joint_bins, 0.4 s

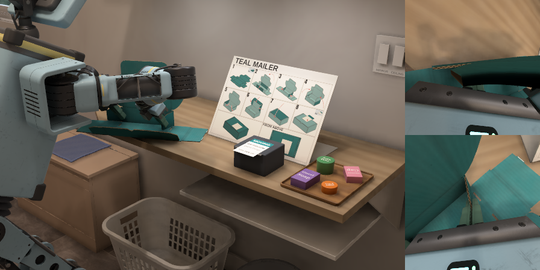R joints 117 31 -107 113 45 -73 95, 551 -107 30, 59 1 -81, 0 -100 -1, 2. L joints 85 31 -73 123 34 -89 97, 489 61 36, 56 -18 -81, 16 -93 32, 0. Torso joints 402. Base. Camera -671 -1470 738, 67 64 -38, 68 -73 -2

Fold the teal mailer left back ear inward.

128 128 128 128 128 128 128 0 133 143 135 107 154 165 79 0 128 128 128 128
